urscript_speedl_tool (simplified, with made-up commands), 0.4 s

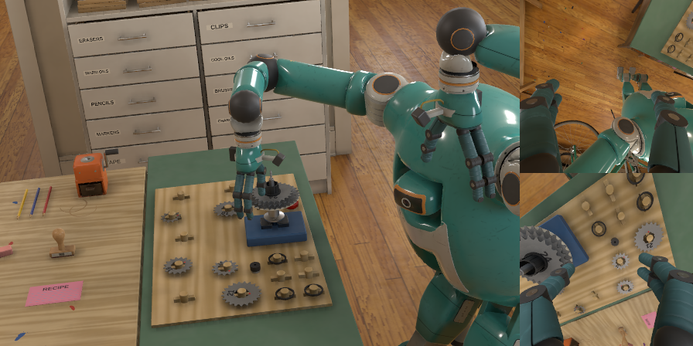R -82 908 1567, 0 100 -2, -34 -2 -94, 91, tips 0 -55 145, 12 53 147, -12 54 147. L 269 621 1127, 0 100 0, -42 0 91, 126, tips 0 75 145, 12 -74 147, -12 -74 147. Base. Camera 1092, -3 47 88, 100 7 0

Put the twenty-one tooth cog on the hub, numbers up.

right: speedl(in_tool([0.023, 0.204, 0.177, 0.02, -0.03, 1.32]), a=5)
right: rq_move(70)
right: set_thumb([0.000, 0.000, 0.000])
right: set_index([0.000, 0.000, 0.000])
right: set_middle([0.000, 0.000, 0.000])
left: speedl(in_tool([0.000, 0.000, 0.000, 0.00, 0.00, 0.00]), a=5)
left: rq_move(0)
left: set_thumb([0.000, 0.000, 0.000])
left: set_index([0.000, 0.000, 0.000])
left: set_middle([0.000, 0.000, 0.000])
set_base([0.000, 0.000, 0.000])
